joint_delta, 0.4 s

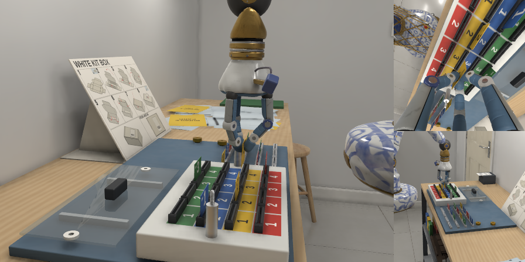R joints -47 26 -28 119 20 40 5, 424 155 132, 0 1 -100, 100 1 0, 0, tips 0 -8 146, 6 4 146, -6 4 146. Torso joints 521. Base. Camera 360 818 298, 21 -95 -21, -97 -22 2

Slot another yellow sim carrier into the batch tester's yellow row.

R505528521496522474497500t500510494i488493492m512492492 B500500500
